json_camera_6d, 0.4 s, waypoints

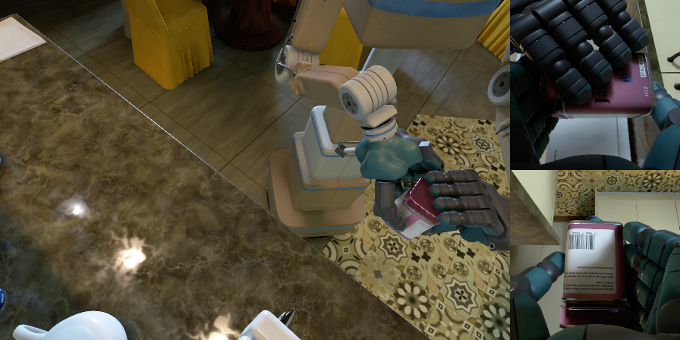R 324 74 598, 48 79 38, 65 -61 46, 67, tips 0 -48 180, 43 44 184, 14 44 184, -14 44 184, -43 44 184. L 351 87 585, -100 -8 -6, -9 53 85, 115, tips 0 74 180, 43 -67 184, 14 -67 184, -14 -67 184, -43 -67 184. Camera 658, 9 -53 -84
{"right": {"position": [0.324, 0.074, 0.598], "rotation": [-0.597, -0.027, 0.802, 0.645, -0.610, 0.460], "gripper": 0.067, "thumb": [0.000, -0.048, 0.180], "index": [0.043, 0.044, 0.184], "middle": [0.014, 0.044, 0.184], "ring": [-0.014, 0.044, 0.184], "little": [-0.043, 0.044, 0.184]}, "left": {"position": [0.351, 0.087, 0.585], "rotation": [0.033, -0.846, 0.532, -0.089, 0.527, 0.845], "gripper": 0.115, "thumb": [0.000, 0.074, 0.180], "index": [0.043, -0.067, 0.184], "middle": [0.014, -0.067, 0.184], "ring": [-0.014, -0.067, 0.184], "little": [-0.043, -0.067, 0.184]}}

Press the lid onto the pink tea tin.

{"right": {"position": [0.324, 0.072, 0.596], "rotation": [-0.596, -0.024, 0.802, 0.645, -0.609, 0.461], "gripper": 0.052, "thumb": [0.000, -0.024, 0.175], "index": [0.043, 0.033, 0.182], "middle": [0.014, 0.032, 0.182], "ring": [-0.014, 0.032, 0.182], "little": [-0.043, 0.032, 0.182]}, "left": {"position": [0.351, 0.093, 0.595], "rotation": [0.033, -0.847, 0.531, -0.085, 0.527, 0.846], "gripper": 0.096, "thumb": [0.000, 0.048, 0.181], "index": [0.043, -0.055, 0.184], "middle": [0.014, -0.055, 0.184], "ring": [-0.014, -0.055, 0.184], "little": [-0.043, -0.055, 0.184]}}
